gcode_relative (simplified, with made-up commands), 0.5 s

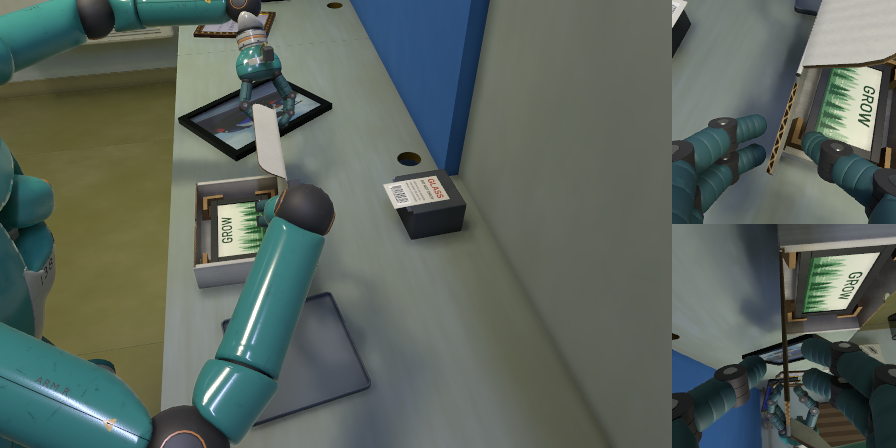R 520 -34 181, 10 75 -65, -98 17 5, 24, tips 0 -21 145, 12 20 146, -12 20 146. L 567 237 178, 2 -64 -77, -100 -8 5, 24, tips 0 21 146, 12 -20 146, -12 -20 147. Base. Camera 360 -697 787, 25 68 -69, 94 -35 -1

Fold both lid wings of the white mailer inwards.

T1 G91 G1 X-0.7 Y0.0 Z0.0 A0.0 B0.0 C0.0 S13.4
T1 M100 (thumb) 0.0 6.0 0.3
T1 M100 (index) 0.0 -6.5 -0.1
T1 M100 (middle) 0.0 -5.1 0.3
T2 G91 G1 X0.1 Y-0.2 Z-0.4 A0.0 B0.0 C0.0 S11.7
T2 M100 (thumb) 0.0 -8.0 0.4
T2 M100 (index) 0.0 5.3 -0.1
T2 M100 (middle) 0.0 6.8 0.4
